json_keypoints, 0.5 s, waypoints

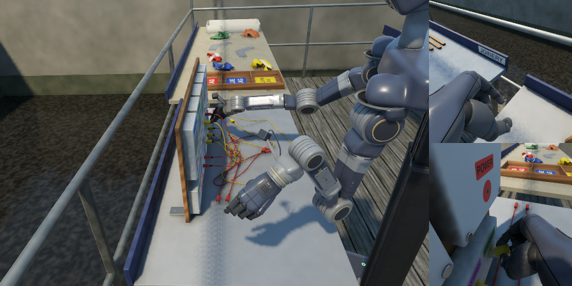R 776 -224 89, 57 15 -81, 37 -92 9, 0, tips 3 45 118, 16 66 126, 7 45 63, -10 43 56, -22 42 51. L 378 459 243, 61 -8 -79, -17 -98 -4, 15, tips 15 -26 124, 15 -68 126, 6 -44 74, -10 -40 66, -21 -39 59. Base. Camera 147 1010 809, 38 -76 -53, -90 -43 -3
{"right": {"points": [708.4, -242.3, 186.2, 772.6, -215.0, 88.1, 780.0, -233.5, 89.8], "thumb": [3.1, 45.2, 118.4], "index": [16.0, 65.5, 126.1], "middle": [6.7, 44.7, 62.8], "ring": [-10.0, 42.9, 56.0], "little": [-21.7, 41.6, 51.1]}, "left": {"points": [304.5, 468.7, 338.0, 374.6, 442.2, 242.7, 380.6, 476.3, 243.9], "thumb": [14.7, -26.2, 124.3], "index": [15.1, -68.0, 125.7], "middle": [6.2, -43.6, 74.0], "ring": [-9.8, -40.3, 66.0], "little": [-20.9, -39.2, 59.4]}, "base": [0.0, 0.0, 0.000]}

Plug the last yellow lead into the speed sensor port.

{"right": {"points": [714.2, -233.3, 183.7, 778.4, -204.7, 85.9, 786.0, -223.1, 87.5], "thumb": [18.4, 70.5, 105.9], "index": [24.8, 21.2, 101.6], "middle": [6.6, 44.7, 62.9], "ring": [-10.1, 42.6, 55.9], "little": [-21.1, 41.0, 51.6]}, "left": {"points": [305.6, 469.7, 337.2, 375.6, 443.4, 241.9, 381.5, 476.9, 243.0], "thumb": [14.8, -26.3, 124.3], "index": [14.9, -67.6, 125.6], "middle": [5.8, -43.2, 73.6], "ring": [-9.9, -40.3, 65.4], "little": [-21.4, -39.3, 58.9]}}
